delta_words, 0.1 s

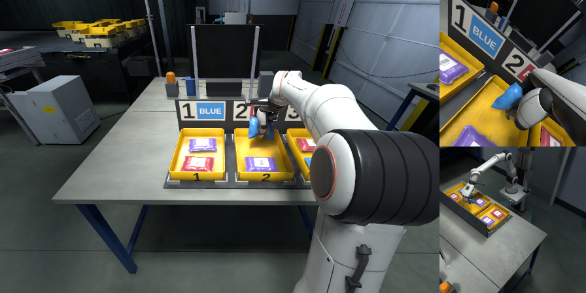R 174 460 692, 1 100 2, -7 -2 100, 0, tips 20 47 175, 25 68 175, 9 64 89, -14 60 80, -31 59 72. Base. Head 0 38. Camera 568, 0 62 79, 100 0 0

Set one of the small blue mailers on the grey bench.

R up 2 tipaway 0t505532489i505474488m500499501r500502499l501500500 B500500500 E500501
